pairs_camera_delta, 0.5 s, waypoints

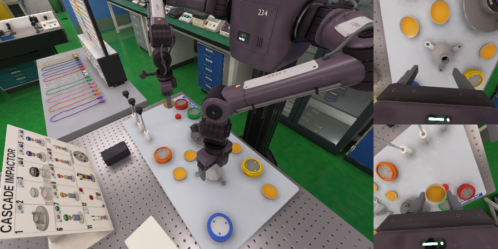R -82 -106 829, 6 71 70, -15 -68 71, 54. L 94 155 629, 7 71 70, 80 -46 38, 89. Base. Camera 652, -7 -71 -70

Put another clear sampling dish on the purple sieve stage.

R: position x=+125 y=+49 z=-51 rotation rx=-0.1 ry=+0.1 rz=-0.2 grip=-10 | L: position x=+4 y=+114 z=-81 rotation rx=-0.4 ry=+0.1 rz=-0.1 | base forward=+0 left=+0 turn_left=+0.0
